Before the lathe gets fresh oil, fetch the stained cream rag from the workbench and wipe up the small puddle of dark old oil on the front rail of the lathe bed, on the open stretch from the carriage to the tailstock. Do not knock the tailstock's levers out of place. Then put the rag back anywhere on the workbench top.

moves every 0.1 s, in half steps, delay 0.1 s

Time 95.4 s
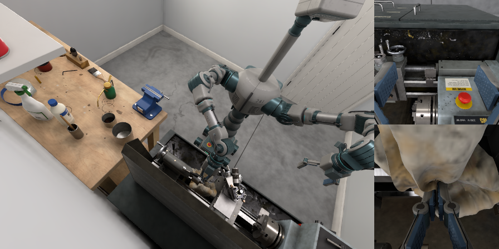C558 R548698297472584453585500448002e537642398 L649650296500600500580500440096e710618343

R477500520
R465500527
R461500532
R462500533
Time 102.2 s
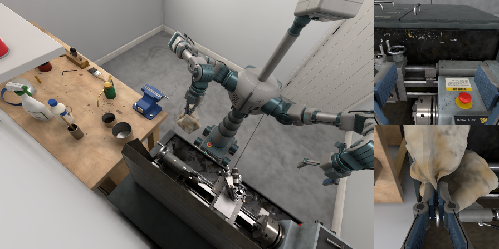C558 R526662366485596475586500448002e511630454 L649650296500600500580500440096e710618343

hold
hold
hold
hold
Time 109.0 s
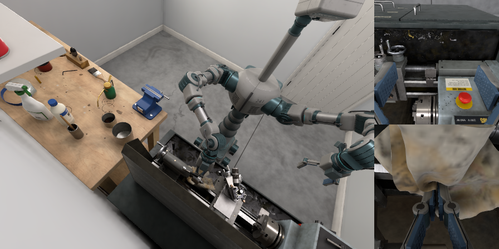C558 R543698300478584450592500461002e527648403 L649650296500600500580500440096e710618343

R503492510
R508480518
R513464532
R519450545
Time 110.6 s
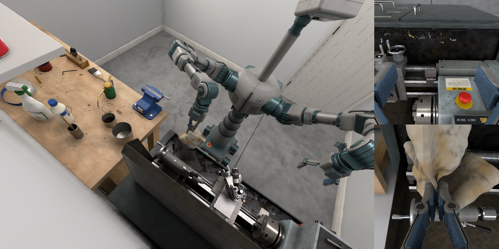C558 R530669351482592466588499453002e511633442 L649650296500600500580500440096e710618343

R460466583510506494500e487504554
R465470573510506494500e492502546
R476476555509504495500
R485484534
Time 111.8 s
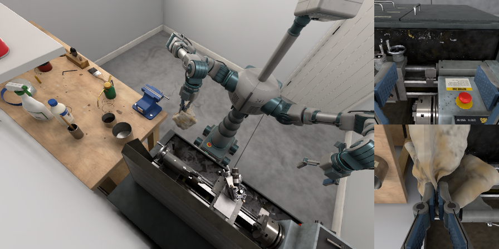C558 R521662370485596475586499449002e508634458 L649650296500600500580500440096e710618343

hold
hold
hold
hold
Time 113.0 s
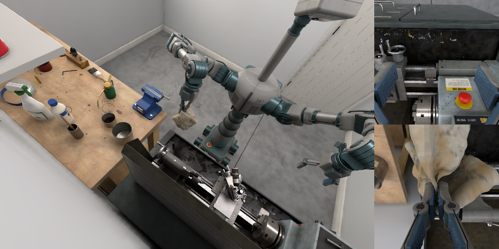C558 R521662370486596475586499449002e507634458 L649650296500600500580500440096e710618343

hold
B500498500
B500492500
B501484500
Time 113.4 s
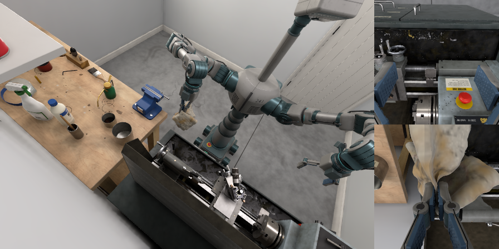C558 R521661370485596475586500449002e507634458 L649650296500600500580500440096e710618343

B501476500
B501469500
B501462500
B502457500
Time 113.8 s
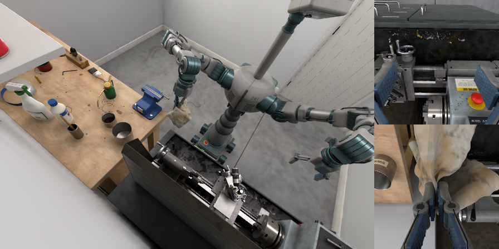C558 R512661376485596475586500449002e499634464 L640650302499600500580501440096e701617349

R497498506500500500500 B502452500
B502447500
L503498501 B502442500
B503438500
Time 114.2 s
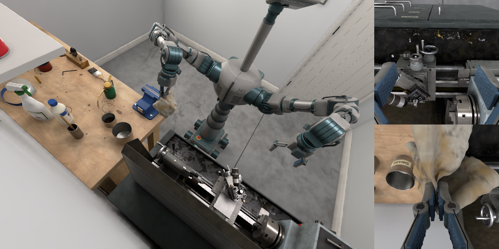C558 R493662389485596475586500449002e482634476 L621650315500600500580500440096e684617361

B503435500
B503431500
B503429500
B503428500
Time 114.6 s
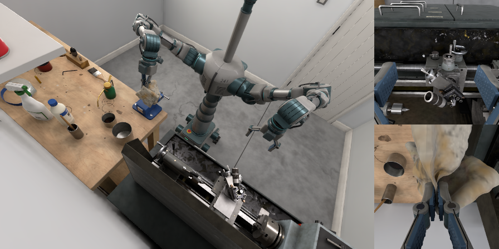C558 R469662405485596475586500449002e459634492 L598650332500600500580500440096e661617377

B503428500
B503428500
B503429500
B503431500
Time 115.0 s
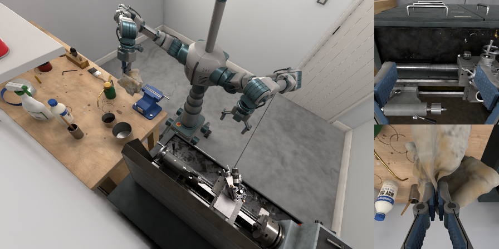C558 R443662423485596475586500449002e433634509 L571650350500600500580500440096e635618394

B502434500
B502436500
B502440500
B503444500
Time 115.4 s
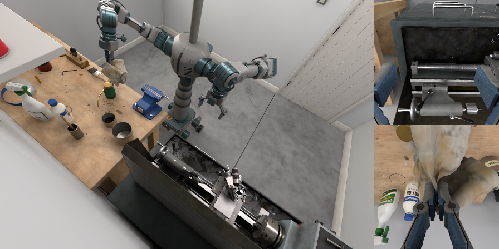C558 R419662440485596475586500449002e409634525 L548650366500600500580500440096e611618411

B502449500
B502455500
B502461500
B502468500
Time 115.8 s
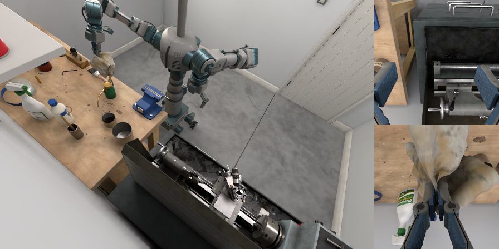C558 R401662452486596475586499449002e390634538 L529650379500600500580500440096e593618424

B501475500
B500481500
B500488500
hold
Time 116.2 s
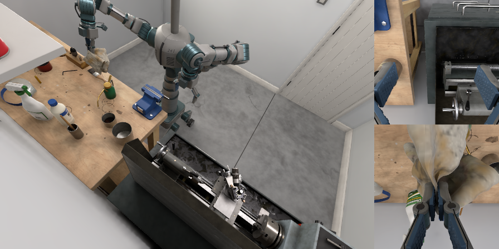C558 R393662458486596475586499449002e381633544 L521650384500600500580500440096e584618430

hold
hold
hold
hold
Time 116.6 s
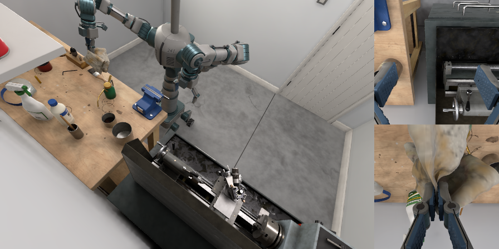C558 R393661457485596475586500449002e380633545 L522650384500600500580500440096e583618431

hold
R486502503
R472508500
R448518497
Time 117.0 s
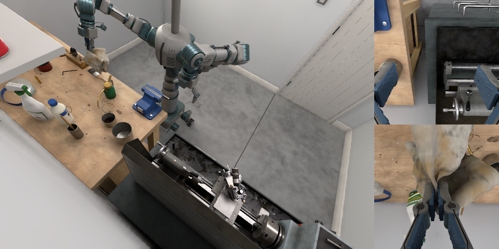C558 R391662458485596475586500449002e379634545 L521650384500600500580500440096e582618431

R426524496
R410532496
R405536494
R405544494e486528496
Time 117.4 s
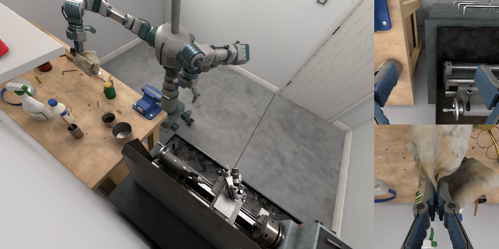C558 R374668456486596475586499449002e376640546 L521650384500600500580500440096e582618431

R412552495e489524493
R424564495504500500500
R438574496510500497500
R456582495512500493500
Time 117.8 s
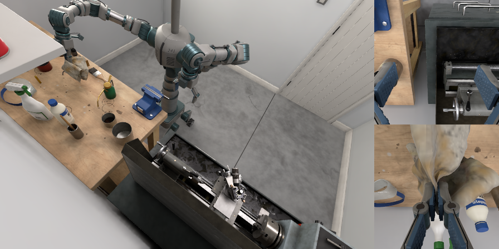C558 R356681454487597477586500449002e374646545 L521650384500600500580500440096e582618431

R473588497516500491500
R487592498517502490500e497528458
R496592500517502490500
R498588501518500492500
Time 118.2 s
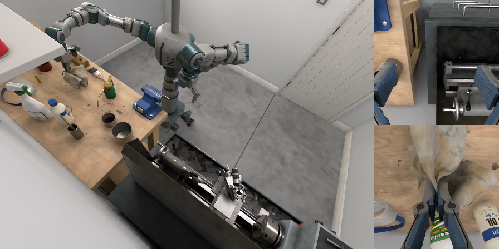C558 R350701453494599490586499448002e372653538 L521650384500600500580500440096e582618431

R500580500517500490500
R502566499510500494500
R501556502503500498500
R502550503e499518489
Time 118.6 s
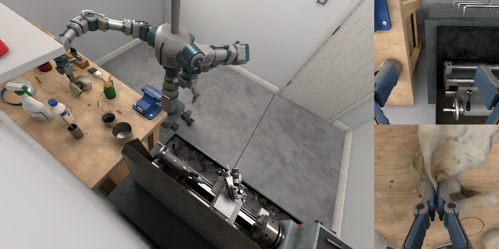C558 R350718452500600500586500448002e372660531 L521650384500600500580500440096e582618431

R502548503
R501538502
R501528502
R501514502
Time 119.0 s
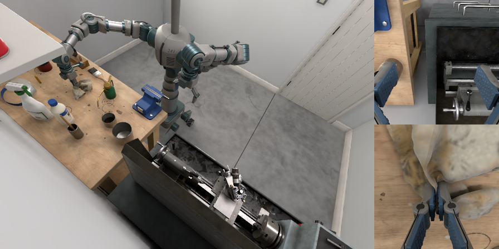C558 R350729452500600500586500448002e371664530 L521650384500600500580500440096e582618431

hold
hold
hold
hold
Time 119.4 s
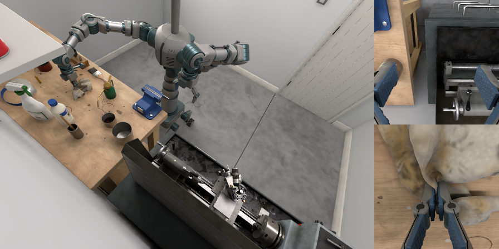C558 R350730452500600500586500448002e371665530 L521650384500600500580500440096e582618431

hold
hold
hold
R503496501500500500540
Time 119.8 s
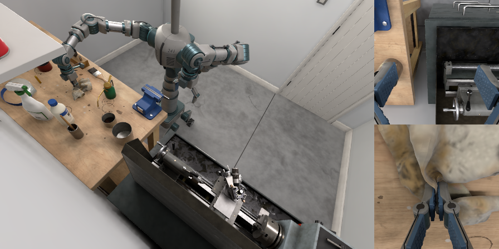C558 R350730452500600500586500448002e371665530 L521650384500600500580500440096e582618431

R503496501500500500540
R501498502500500500540
R499498503500500500540
R501498502500500500540
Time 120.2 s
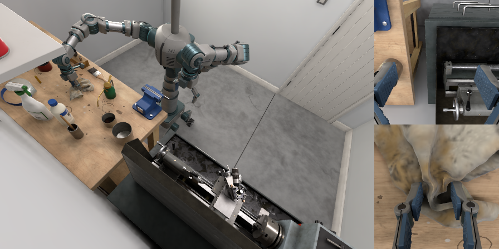C558 R350730452500600500586500448047e371665530 L521650384500600500580500440096e582618431

R502496503500500500523
hold
R501496502
hold
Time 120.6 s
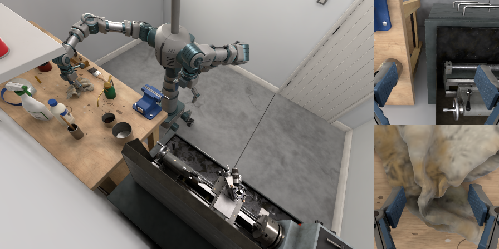C558 R350730452500600500586500448080e371665530 L521650384500600500580500440096e582618431

R501494502
R501486502
R501476502
R502454503
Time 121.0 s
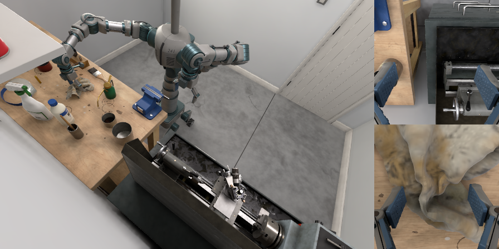C558 R350728452500600500586500448080e371665530 L521650384500600500580500440096e582618431

R503426505
R509406511e507460505
R514396520e509452511
R520398528
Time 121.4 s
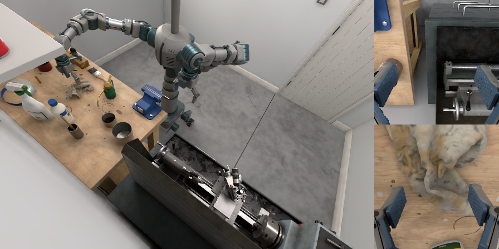C558 R351712454500600500586500448080e372659532 L521650384500600500580500440096e582618431

R523408533
R520426530 L501498502
R514450520
R507472512
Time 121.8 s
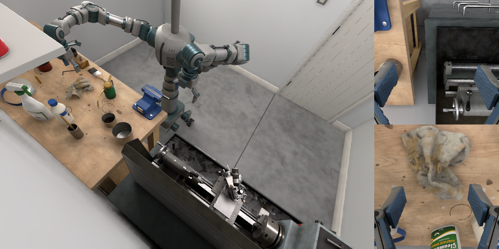C558 R355694459500600499586500448080e373651538 L521650384500600500580500440096e582618431

hold
hold
hold
hold
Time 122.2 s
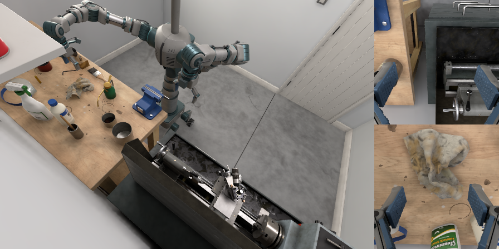C558 R356692460500600500586500448080e373650538 L521650384500600500580500440096e582618431

hold
hold
hold
hold
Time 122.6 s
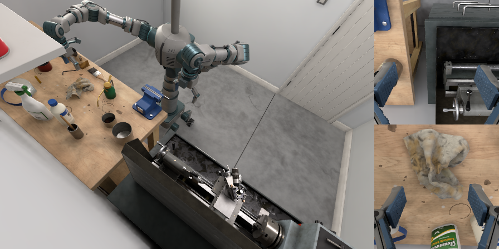C558 R356692460500600500586500448080e373650538 L521650384500600500580500440096e582618431

hold
hold
hold
hold
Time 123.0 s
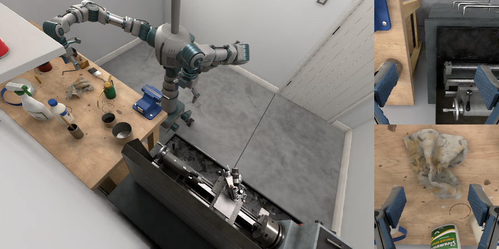C558 R356692460500600500586500449080e373650538 L521650384500600500580500440096e582618431

hold
hold
hold
hold
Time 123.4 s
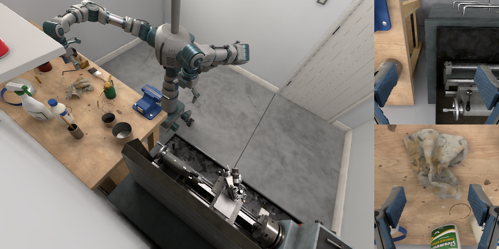C558 R356692460500600500586500449080e373650538 L521650384500600500580500440096e582618431

done
